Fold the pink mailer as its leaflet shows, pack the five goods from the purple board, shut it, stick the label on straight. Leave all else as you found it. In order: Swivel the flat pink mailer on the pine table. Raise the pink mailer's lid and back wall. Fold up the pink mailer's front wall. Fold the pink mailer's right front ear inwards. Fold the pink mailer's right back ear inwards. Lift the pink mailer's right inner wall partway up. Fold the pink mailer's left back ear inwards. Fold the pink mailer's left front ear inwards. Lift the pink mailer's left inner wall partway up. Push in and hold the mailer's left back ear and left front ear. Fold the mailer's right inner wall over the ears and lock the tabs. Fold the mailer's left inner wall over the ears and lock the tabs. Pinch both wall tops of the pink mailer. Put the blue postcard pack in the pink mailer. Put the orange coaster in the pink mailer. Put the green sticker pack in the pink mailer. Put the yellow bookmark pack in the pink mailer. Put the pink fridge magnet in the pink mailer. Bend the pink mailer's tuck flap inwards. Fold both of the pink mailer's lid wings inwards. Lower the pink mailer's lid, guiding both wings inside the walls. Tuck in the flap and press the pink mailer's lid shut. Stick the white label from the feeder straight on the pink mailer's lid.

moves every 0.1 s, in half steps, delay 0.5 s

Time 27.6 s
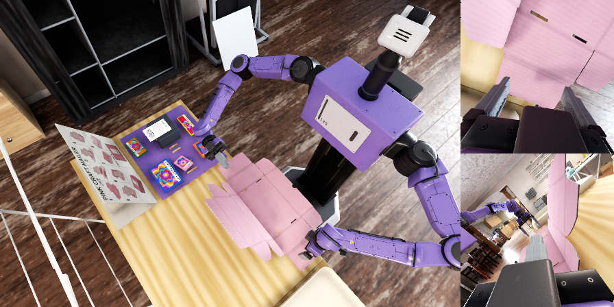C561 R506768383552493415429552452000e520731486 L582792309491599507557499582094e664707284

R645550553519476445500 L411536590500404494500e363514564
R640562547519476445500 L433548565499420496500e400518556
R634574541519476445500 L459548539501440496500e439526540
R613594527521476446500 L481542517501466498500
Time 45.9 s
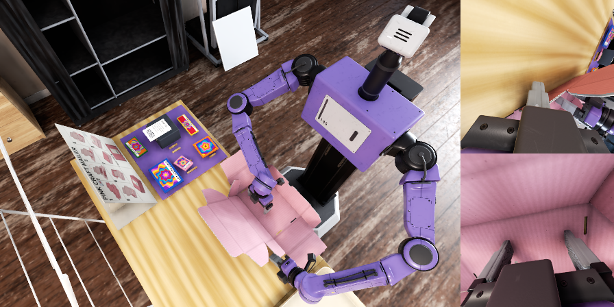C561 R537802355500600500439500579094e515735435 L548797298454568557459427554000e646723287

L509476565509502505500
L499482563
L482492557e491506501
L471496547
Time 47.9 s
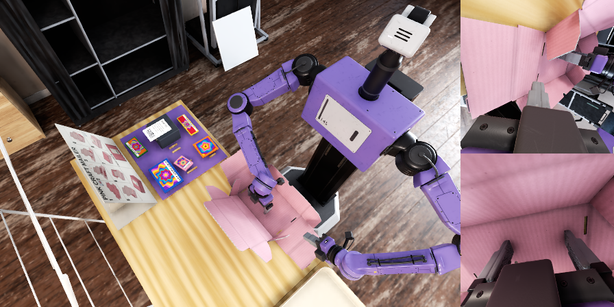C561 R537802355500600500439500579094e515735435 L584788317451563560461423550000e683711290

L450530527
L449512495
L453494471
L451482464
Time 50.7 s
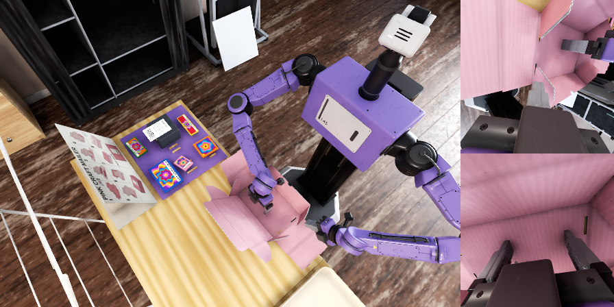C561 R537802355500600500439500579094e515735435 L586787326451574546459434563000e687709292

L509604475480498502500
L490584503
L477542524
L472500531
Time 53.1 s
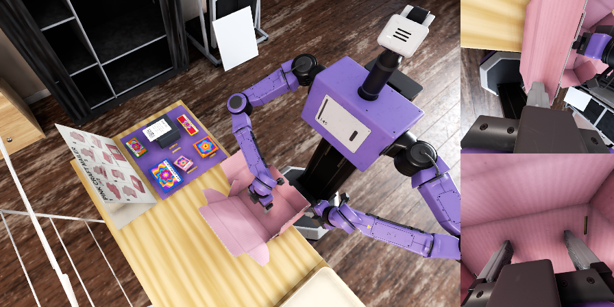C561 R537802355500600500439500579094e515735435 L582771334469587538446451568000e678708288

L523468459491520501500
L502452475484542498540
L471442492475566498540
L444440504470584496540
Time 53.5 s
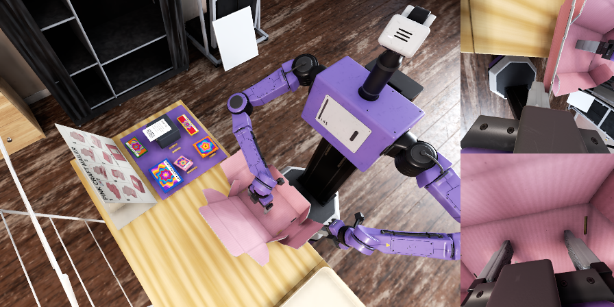C561 R537802355500600500439500579094e515735435 L594780318465586537448450569000e692705295

L419450514465596496540
L405466522463598496540e350520437
L401484529463598498516e339522450
L401496533465598498500e338518467
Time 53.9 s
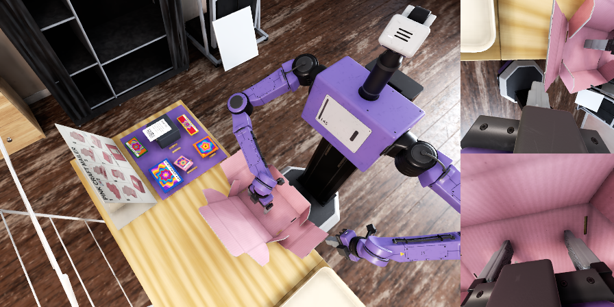C561 R537802355500600500439500579094e515735435 L600778309466587535458453577009e697703298

L405512537465598498500e343516483
L411524537465594498500e352518499
L433532534471576498500
L457530525479556499500
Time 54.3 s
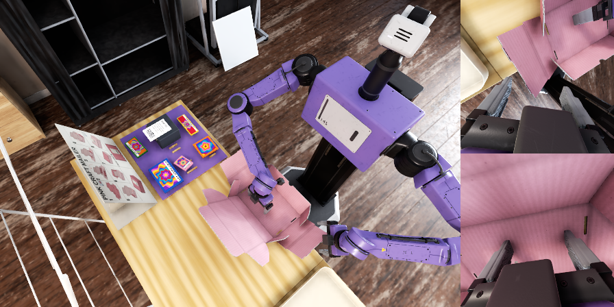C561 R537802355500600500439500579094e515735435 L588769311486594529506471596089e679706288

L480522514489530500500
hold
L496504499
L497502497500500500500
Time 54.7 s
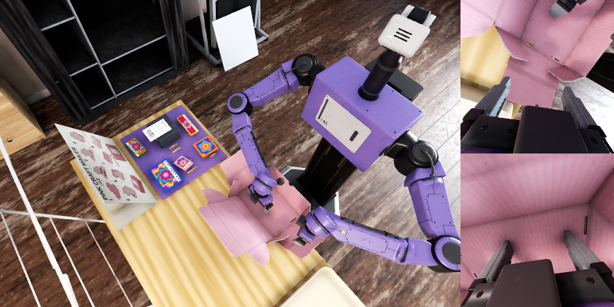C561 R537802355500600500439500579094e515735435 L572770317500599512560490579093e650709284

hold
L497504497
L493518489501500498500
L490536482503500497500
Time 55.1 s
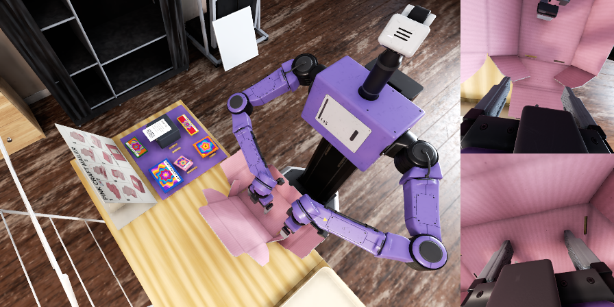C561 R537802355500600500439500579094e515735435 L566773321503600502578497562093e640711285

L490544482
L495540490
L507524505e504514501
L517512517e511510500
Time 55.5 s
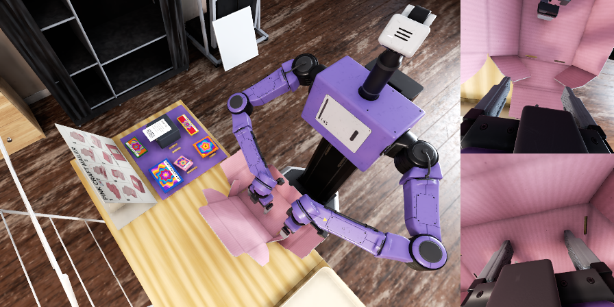C561 R537802355500600500439500579094e515735435 L566774321503600502578497562093e640711285

L524506523501500498500e511508500
L525508526504500495500
L525508526505500493500
L525508526507500492500
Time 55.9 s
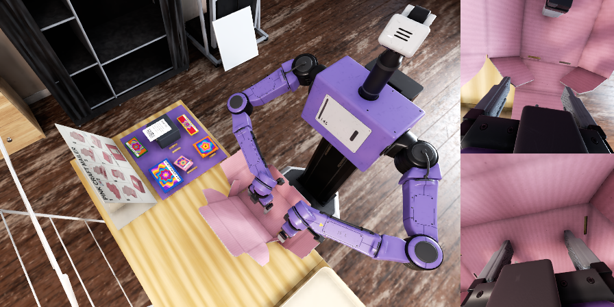C561 R537802355500600500439500579094e515735435 L565780318504600503578495562093e639713286

L525510526508500490500
L522510522508500490500
L516514516503500497500
L506518506496502505500
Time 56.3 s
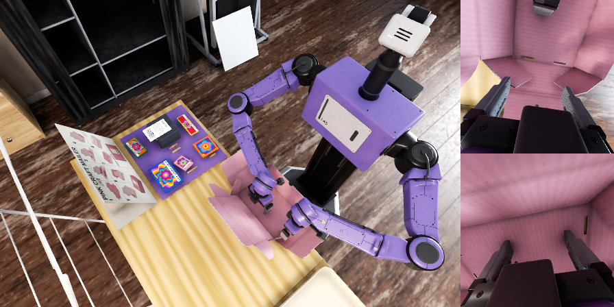C561 R537802355500600500439500579094e515735435 L568781322504600503578495562093e641715285

L491516495492502510500
R499512502 L481512487492500510500
R499492502e498502506 L481512489495498509500e501512503
R499464504499500497500e490488509 L487512493
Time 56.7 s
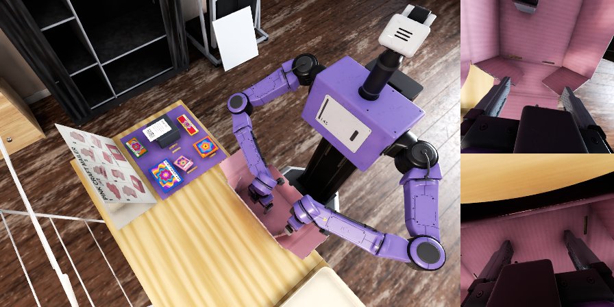C561 R537802355500600500439500579094e515735435 L573782326508599506578489562093e642714285

R494418511492500493500e477470530 L494512498499500502500
R490380524487500489500e466452554
R479368548484500486500e463446587
R469376570482500485460e471450613
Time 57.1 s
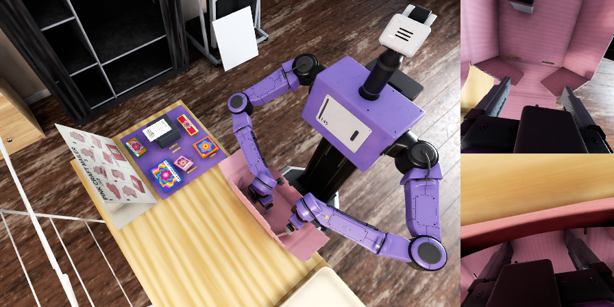C561 R537802355500600500439500579094e515735435 L573782326504600503579495562093e643714285

R454402594482500485460e483456645
R441428613483500483460e502460664
R431458624483498483460e523462677
R425482630483498483460e543458674
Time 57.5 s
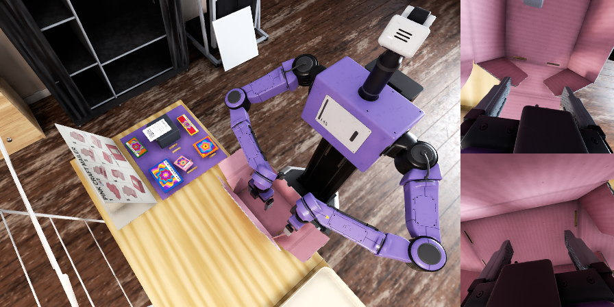C561 R537790357503600496439505579094e512731440 L571782325501600501578498562093e643715285

R423506630483498483500e558452662
R421524629483500483500
R423544623482500485500
R426562614482500485500
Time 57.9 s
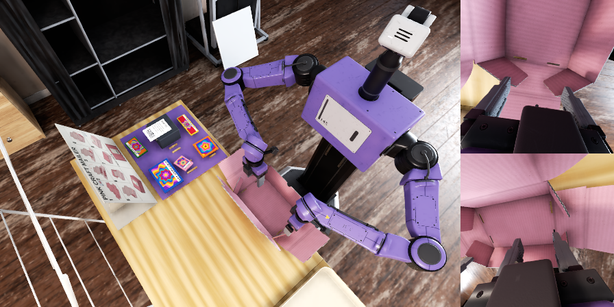C561 R530771372511598484440519578052e508723463 L571782325501600501578498562093e643715285

R445592585482500485500
R468610550482500485500
R501598504
R523566472
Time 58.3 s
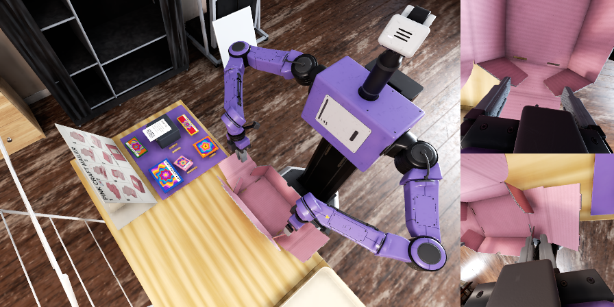C561 R517770394521594473442534574012e517715492 L571782325501600501578498562093e643715285

R525530464
R514512477
hold
R505504491500500500500
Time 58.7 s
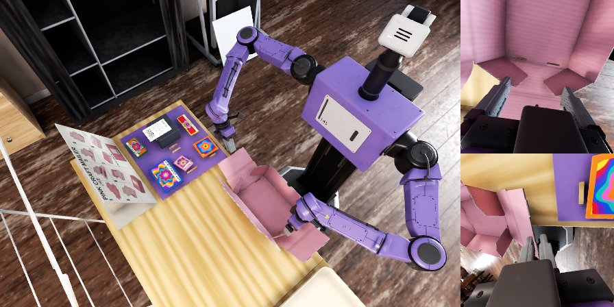C561 R507784411530588463446548569012e525709503 L571782325501600501578498562093e643715285

hold
R505500491
R512486483
R520468473
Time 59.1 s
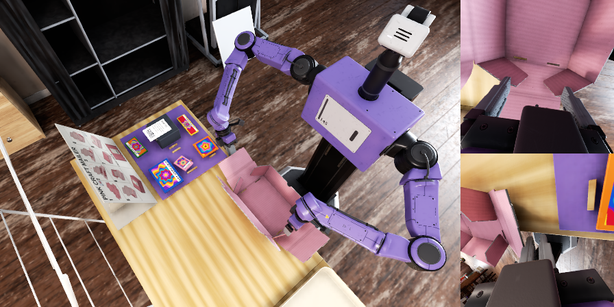C561 R510792408531586461447550568011e523713500 L571782325501600501578498562093e643715285

R528446461
R533436454500500500524
R533438454495500496500
R530448457488500492500
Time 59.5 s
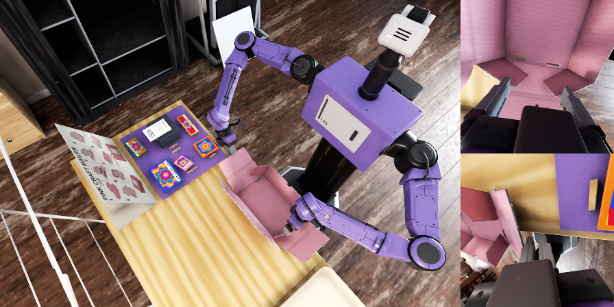C561 R510792407531586460447551568011e523713500 L571782326502600501579498562092e643715285

R519470471 L494514504
R510484482492500493521 L490516511503498497485
R509494486487500489500e504508501 L483518517
R514498479477500481520 L481518519504500495484
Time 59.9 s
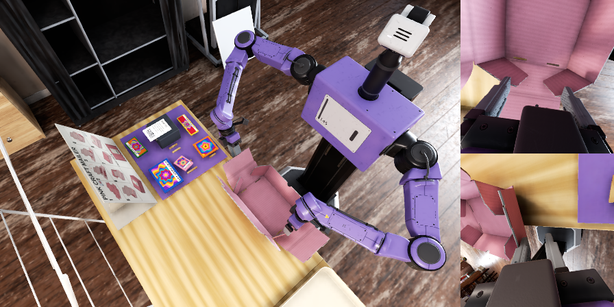C561 R515782402531586460447551568035e523711500 L571782325501600501579498562093e643715285

R521502471468500476500 L481520519
R523504464465500473514 L484518516503500499489
R527508459467500474500 L485524512
R528510455470500477500 L488522509500500500491
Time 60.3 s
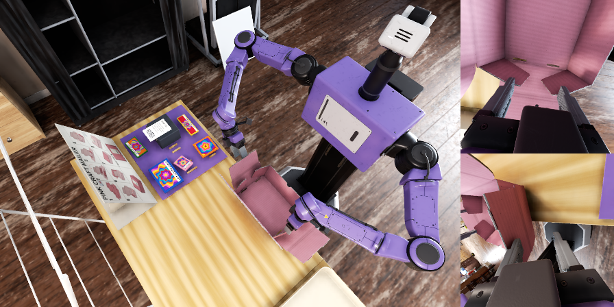C561 R519777397535582455449557565056e522711499 L570783326502600502578497562076e642715285

R530508456479500482500 L492526504
R528506461485500488500 L497522501
R517504474 L499522497500500500500
R509502486
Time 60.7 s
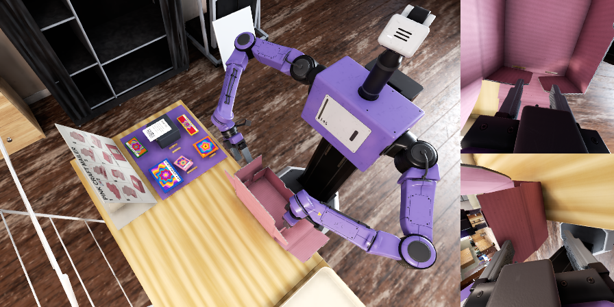C561 R522777392546567442459575552090e523713500 L567784329503600503578496562048e637716286

hold
L501520496500498500493
R497502497
hold
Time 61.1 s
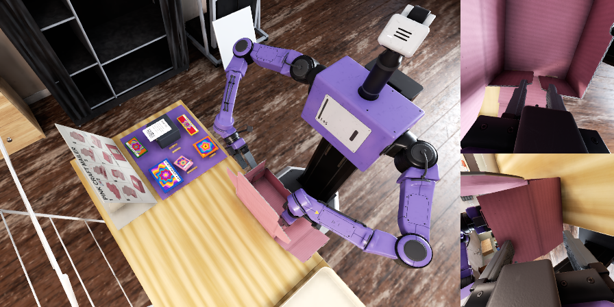C561 R528778385553553434467585541090e521718497 L566785331503600502579496562036e635717287

L501514498
hold
hold
R515504482
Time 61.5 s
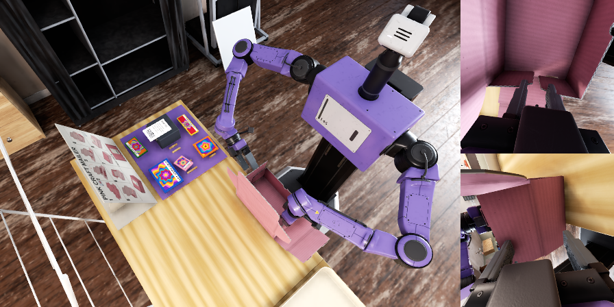C561 R529778384553553433467585541090e521719496 L566786331502600502578497562027e635717287

R530510464500502500500
R538518452e492534474
R535528453502502501504
R528536463509500505500
R520540473519500513500
